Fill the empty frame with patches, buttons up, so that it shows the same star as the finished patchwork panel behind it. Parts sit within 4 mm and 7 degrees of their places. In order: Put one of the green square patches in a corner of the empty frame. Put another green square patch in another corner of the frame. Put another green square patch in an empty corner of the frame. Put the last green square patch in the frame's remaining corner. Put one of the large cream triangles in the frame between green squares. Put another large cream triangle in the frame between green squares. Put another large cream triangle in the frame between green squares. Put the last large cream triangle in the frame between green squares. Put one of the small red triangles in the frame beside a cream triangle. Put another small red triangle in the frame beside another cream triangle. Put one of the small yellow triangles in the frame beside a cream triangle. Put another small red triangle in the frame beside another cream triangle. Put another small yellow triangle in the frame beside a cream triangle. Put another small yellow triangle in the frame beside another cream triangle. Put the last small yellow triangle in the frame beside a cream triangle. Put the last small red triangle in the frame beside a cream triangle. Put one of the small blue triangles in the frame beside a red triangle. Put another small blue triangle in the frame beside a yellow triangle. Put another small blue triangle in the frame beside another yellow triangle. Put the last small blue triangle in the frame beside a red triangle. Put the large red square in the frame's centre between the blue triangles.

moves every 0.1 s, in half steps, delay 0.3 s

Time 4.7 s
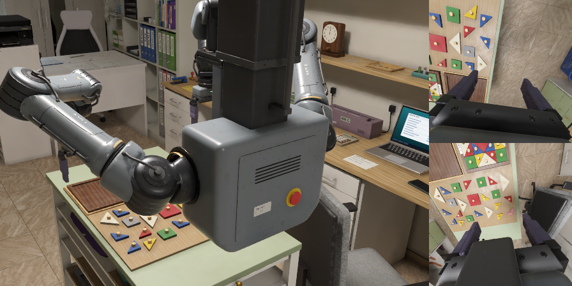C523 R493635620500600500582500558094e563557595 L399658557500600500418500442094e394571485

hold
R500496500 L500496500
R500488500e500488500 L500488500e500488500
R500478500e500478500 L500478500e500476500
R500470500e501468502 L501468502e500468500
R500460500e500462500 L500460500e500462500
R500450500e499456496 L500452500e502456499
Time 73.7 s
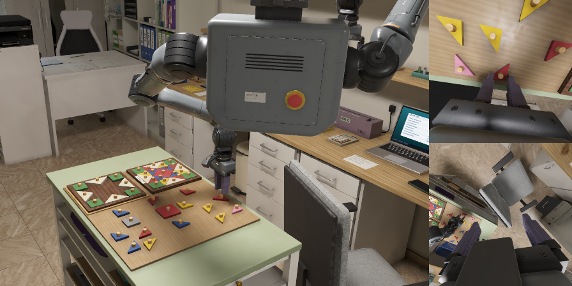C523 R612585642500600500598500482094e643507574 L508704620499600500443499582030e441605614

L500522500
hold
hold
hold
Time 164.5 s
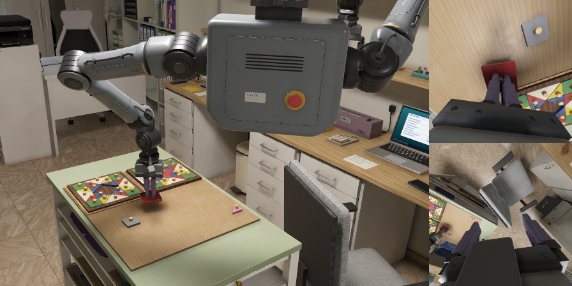C523 R612585642500600500598500482094e643507574 L438701608500600500400500504011e397578574

L408500552501528502500
L410500549500528500500
L414500545500528500500
L431502537501526502500
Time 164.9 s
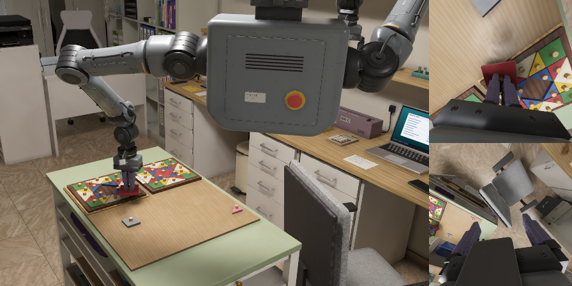C523 R612585642500600500598500482094e643507574 L417701620500600500403500525011e396576574

L449508530501522502500
L470520518500516500500
L488528507500508500500
L498520501
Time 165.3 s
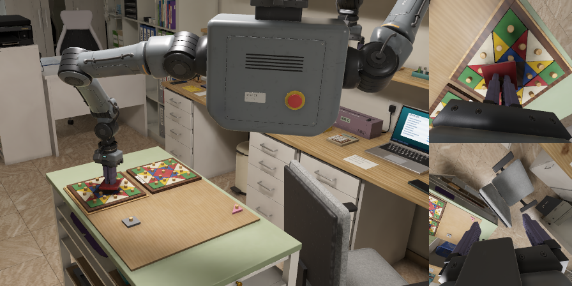C523 R612585642500600500598500482094e643507574 L400701629500600500410500544011e398579577

hold
hold
hold
hold
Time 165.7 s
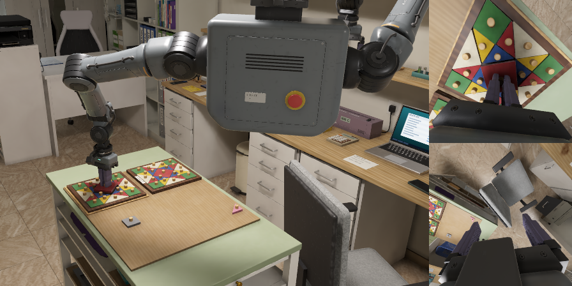C523 R612585642500600500598500482094e643507574 L398706631500600500413500549011e399583578

L500504500
L501506502
L501510502
L501512502
L502514499
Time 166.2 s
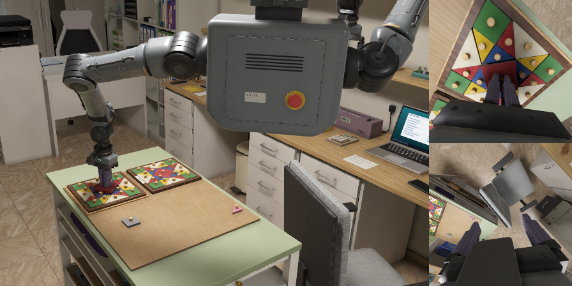C523 R612585642500600500598500482094e643507574 L397706631500600500413500549011e399583579

L500512500
hold
L500502500
hold
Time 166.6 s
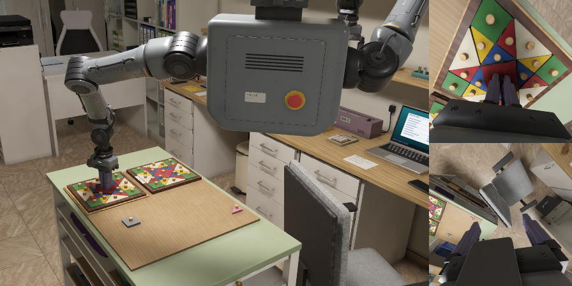C523 R612585642500600500598500482094e643507574 L398709631500600500413500549011e400585579

hold
L500502500500502500510
L500502500500502500507
hold
hold
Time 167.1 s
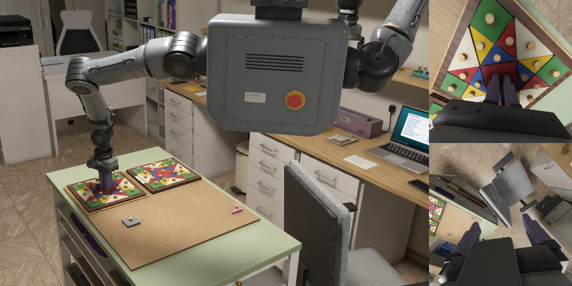C523 R612585642500600500598500482094e643507574 L398709631500600500413500550011e400586579

hold
hold
L500490500
L500472500
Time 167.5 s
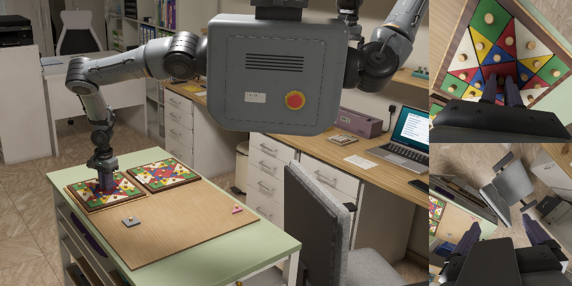C523 R612585642500600500598500482094e643507574 L398709631500600500413500550018e400586579

L503450497500498500532
L514434491
L532428482500500500500
L551430472
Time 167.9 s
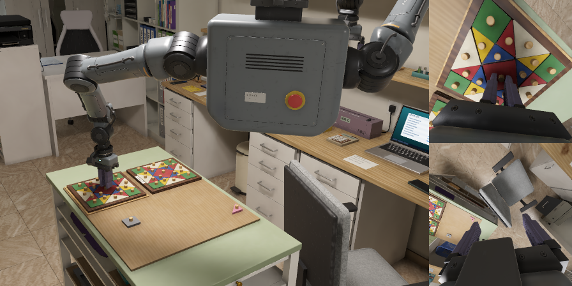C523 R612585642500600500598500482094e643507574 L398703631500600500413500549018e398581578

L565438463
L572448458
L569460457
L559472463
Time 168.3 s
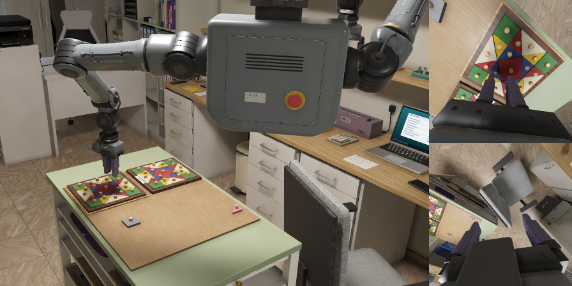C523 R612585642500600500598500482094e643507574 L408687625499600500413499549041e395568572

L538484477
L516494492
L504498499
hold
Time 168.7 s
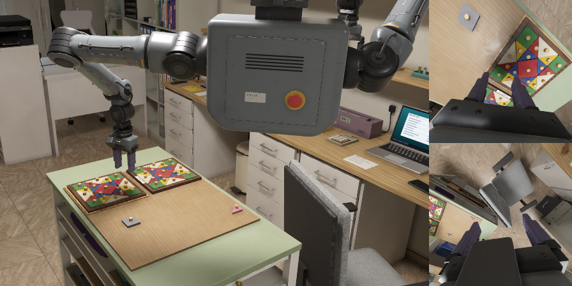C523 R612585642500600500598500482094e643507574 L421681617499600500413499549050e394562569

hold
hold
hold
hold
